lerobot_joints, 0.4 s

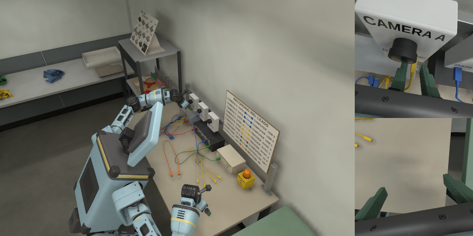R joints 129 92 -71 137 97 -89 31, 385 -372 148, 33 9 -94, 26 -97 0, 110. L joints 142 48 -103 71 86 -59 25, 741 388 176, 62 -1 -78, -1 -100 0, 25. Torso joints 303. Base. Camera 12 -962 1310, 32 71 -63, 89 -44 -4
{"right_j1.pos": 129.1, "right_j2.pos": 91.9, "right_j3.pos": -71.3, "right_j4.pos": 136.7, "right_j5.pos": 97.3, "right_j6.pos": -89.3, "right_j7.pos": 31.1, "right_grip.pos": 100, "left_j1.pos": 141.9, "left_j2.pos": 47.5, "left_j3.pos": -102.9, "left_j4.pos": 70.6, "left_j5.pos": 85.9, "left_j6.pos": -59.0, "left_j7.pos": 25.1, "left_grip.pos": 22, "t1.pos": 303.1, "forward.pos": 0.0, "left.pos": 0.0, "turn_left.pos": 0.0}

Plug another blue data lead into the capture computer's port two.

{"right_j1.pos": 129.2, "right_j2.pos": 91.9, "right_j3.pos": -71.3, "right_j4.pos": 136.7, "right_j5.pos": 97.3, "right_j6.pos": -89.3, "right_j7.pos": 31.1, "right_grip.pos": 100, "left_j1.pos": 146.3, "left_j2.pos": 50.9, "left_j3.pos": -103.8, "left_j4.pos": 76.9, "left_j5.pos": 85.9, "left_j6.pos": -62.1, "left_j7.pos": 27.5, "left_grip.pos": 22, "t1.pos": 302.7, "forward.pos": 0.2, "left.pos": 0.0, "turn_left.pos": 0.0}
